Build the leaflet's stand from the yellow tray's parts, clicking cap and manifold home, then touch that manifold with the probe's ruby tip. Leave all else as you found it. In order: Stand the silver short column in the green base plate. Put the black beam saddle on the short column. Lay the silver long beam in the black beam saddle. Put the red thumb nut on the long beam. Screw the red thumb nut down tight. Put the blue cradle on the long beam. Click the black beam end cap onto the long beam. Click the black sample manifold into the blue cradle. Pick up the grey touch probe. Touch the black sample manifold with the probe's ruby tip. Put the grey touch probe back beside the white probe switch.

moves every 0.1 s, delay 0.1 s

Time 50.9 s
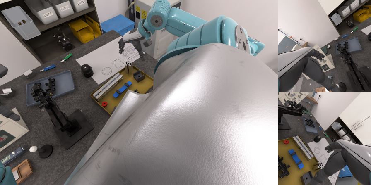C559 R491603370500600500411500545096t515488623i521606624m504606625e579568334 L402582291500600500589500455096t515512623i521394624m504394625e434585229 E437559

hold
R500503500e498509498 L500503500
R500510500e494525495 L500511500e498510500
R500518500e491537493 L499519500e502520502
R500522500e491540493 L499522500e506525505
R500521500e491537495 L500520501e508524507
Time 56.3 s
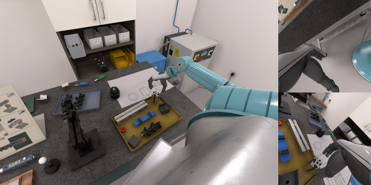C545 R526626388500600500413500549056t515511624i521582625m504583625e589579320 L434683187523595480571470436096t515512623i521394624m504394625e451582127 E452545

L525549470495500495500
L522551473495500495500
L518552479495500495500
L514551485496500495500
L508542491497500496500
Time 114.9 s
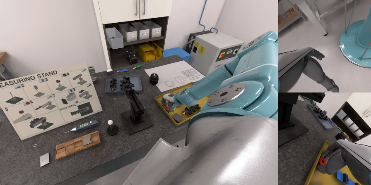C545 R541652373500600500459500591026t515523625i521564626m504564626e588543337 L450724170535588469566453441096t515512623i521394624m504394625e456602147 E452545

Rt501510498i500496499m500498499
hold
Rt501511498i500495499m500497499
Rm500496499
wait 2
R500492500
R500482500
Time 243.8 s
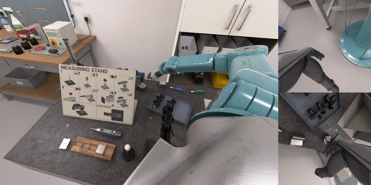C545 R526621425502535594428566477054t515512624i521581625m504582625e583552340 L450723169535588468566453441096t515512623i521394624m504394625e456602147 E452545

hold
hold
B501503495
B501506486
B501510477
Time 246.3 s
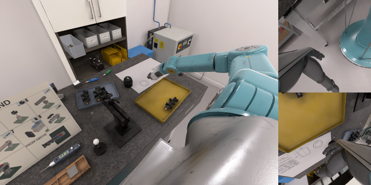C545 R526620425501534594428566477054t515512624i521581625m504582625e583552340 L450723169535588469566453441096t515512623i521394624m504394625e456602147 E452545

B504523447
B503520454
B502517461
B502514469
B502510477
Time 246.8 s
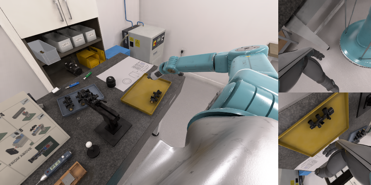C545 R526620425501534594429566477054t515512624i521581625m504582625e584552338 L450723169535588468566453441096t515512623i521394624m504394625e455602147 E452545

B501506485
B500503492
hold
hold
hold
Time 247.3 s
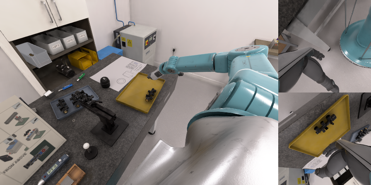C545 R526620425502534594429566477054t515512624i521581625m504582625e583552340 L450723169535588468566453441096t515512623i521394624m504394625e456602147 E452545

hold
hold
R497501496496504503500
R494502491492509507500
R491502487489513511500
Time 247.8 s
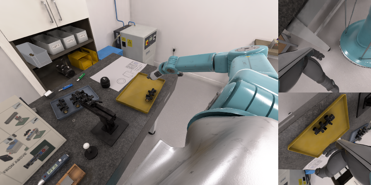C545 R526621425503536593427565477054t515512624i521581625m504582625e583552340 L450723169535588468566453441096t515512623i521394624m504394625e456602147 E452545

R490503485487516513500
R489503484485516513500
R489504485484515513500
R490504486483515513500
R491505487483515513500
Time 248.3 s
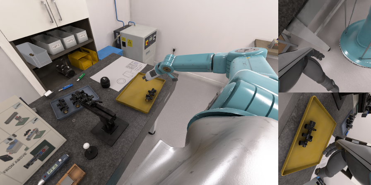C545 R521624415517562576409539488054t515512624i521581625m504582625e583553340 L450723169535588468566453441096t515512623i521394624m504394625e456602147 E452545

R492505488482514513500
R492506488482514513500
R493507490481513512500
R494508491481513512500
R495509492480513511500
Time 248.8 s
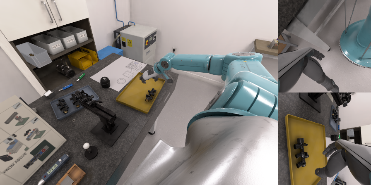C545 R517628408515587546401515504054t515512624i521581625m504582625e581557340 L450723169535588468566453441096t515512623i521394624m504394625e456602147 E452545

R496511493480512511500
R497512496479512510500
R498513498480511509500
R499510500483509508500
R500508500487506506500
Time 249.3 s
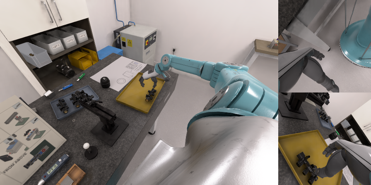C545 R514634404504600509403502522054t515512624i521581625m504582625e576566340 L450723169535588468566453441096t515512623i521394624m504394625e456602146 E452545

R500505500493503503500
hold
hold
hold
R501508500
R501515500
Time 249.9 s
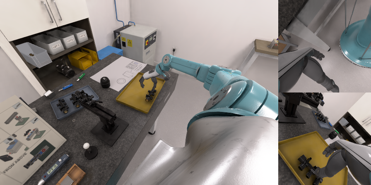C545 R514636404500600500404500526054t515512624i521581625m504582625e572570341 L450723169535588468566453441096t515512623i521394624m504394625e456602147 E452545

R500518500
R499517500
R500516500
R500513500
R500507500
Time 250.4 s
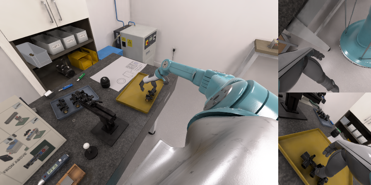C545 R514644404500600500404500526054t515512624i521581625m504582625e568575340 L450723169535588468566453441096t515512623i521394624m504394625e456602146 E452545

hold
hold
hold
hold
R500501500
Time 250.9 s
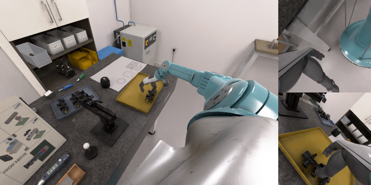C545 R514646404500600500404500526054t515512624i521581625m504582625e567576340 L450723169535588468566453441096t515512623i521394624m504394625e456602147 E452545

R499501500
R496501501
R492502502
R489502502t500501500
R489502502t500503500
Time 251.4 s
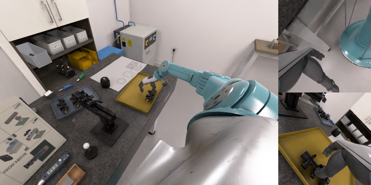C545 R513646404500600500404500526056t515510624i521581625m504582625e566576340 L450723169535588468566453441096t515512623i521394624m504394625e456602147 E452545

hold
hold
Rt500504500
hold
R500499500500500500500
R502490499
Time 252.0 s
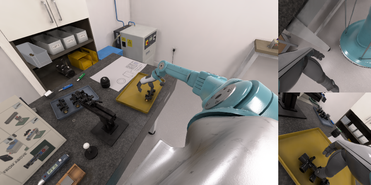C545 R510646405500600500403500526055t515511624i521581625m504582625e564577341 L450723169535588469566453441096t515512623i521394624m504394625e456602147 E452545

R505482497t500501500
R512482495t500499500
R516488493t500498500
R511494495
hold
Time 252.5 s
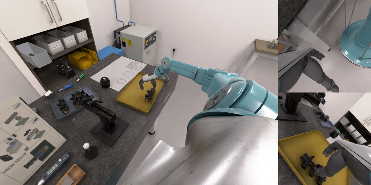C545 R513640403501600500404500526052t515514624i521581625m504582625e572572340 L450723169535588468566453441096t515512623i521394624m504394625e456602147 E452545

hold
R500500500
R501501499t500503500i500497500m500497500
R506505499500498501500t500505500i500495500m500495500
R510511498500497501500
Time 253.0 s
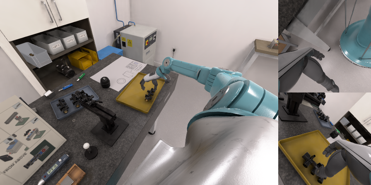C545 R515639402500600500403500526053t515513624i521581625m504581625e573571339 L450723169535588468566453441096t515512623i521394624m504394625e456602146 E452545

R508516498t500501500i500499500m500499500
R504518499500499500500t500505500i500497500m500499500
R502518500t500501500i500499500
R500516500t500505500i500496500m500498500
R500510500t500499500i500500501
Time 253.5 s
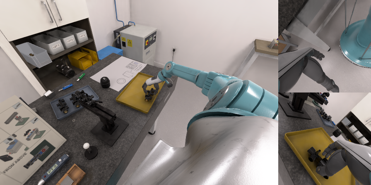C545 R519647401499600500403499523042t515519624i521575625m504577625e571576338 L450723169535588468566453441096t515512623i521394624m504394625e456602146 E452545

hold
Ri500501500
Rt500503500i500496499m500497500
Rt500505500i500493499m500495500
Ri500495500
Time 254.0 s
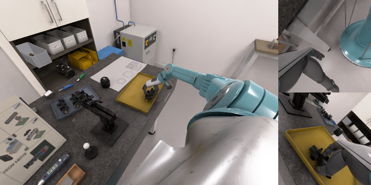C545 R519650401499600500403499523039t515519624i521573625m504574625e569577338 L450723169535588468566453441096t515512623i521394624m504394625e456602146 E452545

Rt500505500i500496500m500495500
Rt500504500i500496500m500495500
Rt500499500i501500500m500495500
Rm500495500
Rt501506499i500497500m500500499
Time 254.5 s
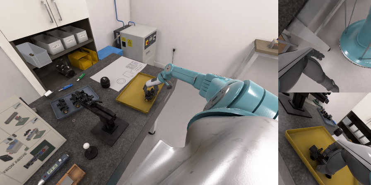C545 R519650401499600500403499523031t515522625i521569625m505568625e569577338 L450723169535588468566453441096t515512623i521394624m504394625e456602146 E452545

Rt501513498i499494499m500500499
Rt501517496i499491498m500499499
Rt501514497m500496499
Ri500490498m500495499
Ri500490497
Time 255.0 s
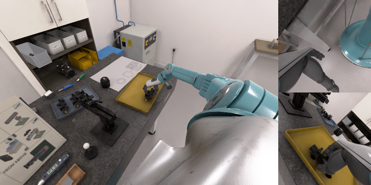C545 R519650401499600500403499523027t515526624i521569626m504568625e569577338 L450723169535588468566453441096t515512623i521394624m504394625e456602147 E452545

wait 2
R500490500
R500479500
R501467501500502500500
R501461502500506500500
R502459507500513500500
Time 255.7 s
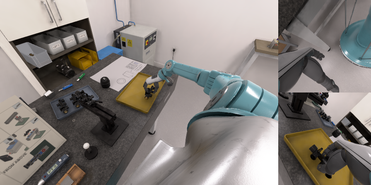C545 R519642402500600500403500524027t515526624i522568625m504568625e574572338 L450723169535588468566453441096t515512623i521394624m504394625e456602146 E452545

R503461511499519500500e517464504
R505462515499522500500
R506461517500523501500
R506460518500524501500
R506460519500524500500
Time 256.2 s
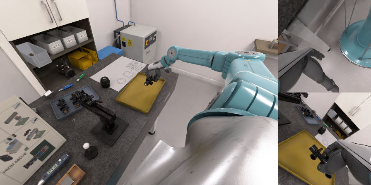C545 R521621408500600500416500555027t515526624i522568625m504568625e582554340 L450723169535588468566453441096t515512623i521394624m504394625e456602146 E452545

R505460520500524500500
R506460520500524500500
R507459521500524500500
R507460521500523500500
R507460521500523500500
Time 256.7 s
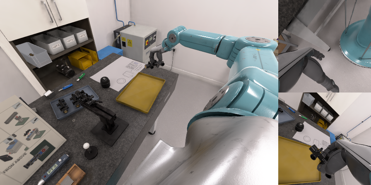C545 R524599418500600500447500585027t515526624i522568625m504568625e582547341 L450723169535588468566453441096t515512623i521394624m504394625e456602146 E452545

R506460521500524500500
R506460521500524500500
R506461521500523500500
R507460521500523500500
R506460521500523499500
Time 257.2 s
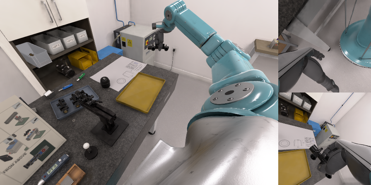C545 R528580428499600500484500599027t515526624i522568625m504568625e569553348 L450723169535588468566453441096t515512623i521394624m504394625e456602146 E452545

R506461521500523499500
R505464520500522499500
R503471515501517499500
R502479510501511499500
R501490506500506499500
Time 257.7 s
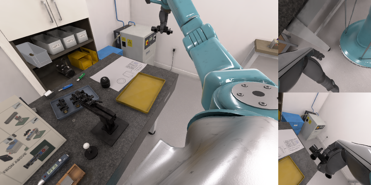C545 R531559440499600500527500596027t515526624i522568625m504568625e548542355 L450723169535588468566453441096t515512623i521394624m504394625e457602146 E452545

R500497502
hold
R500500500
hold
Re506496499
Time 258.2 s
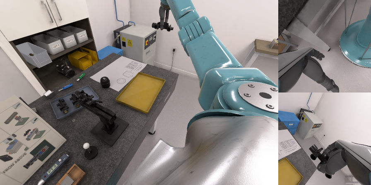C545 R532556441500600500533500595027t515526624i522568625m504568625e544539355 L450723169535588468566453441096t515512623i521394624m504394625e456602146 E452545

Re509493499
Re510492498
Re508491499
Re508492498
Re507492499
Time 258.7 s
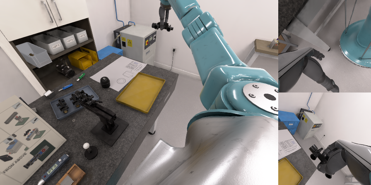C545 R532556441500600500533500595027t515526624i522568625m504568625e548536355 L450723169535588468566453441096t515512623i521394624m504394625e456602146 E452545

Re507492499
Re506491498 Le500499500
Re505490498 Le500501500
R500500500e504490498
Rt500512497i499491498m500495498e504491497
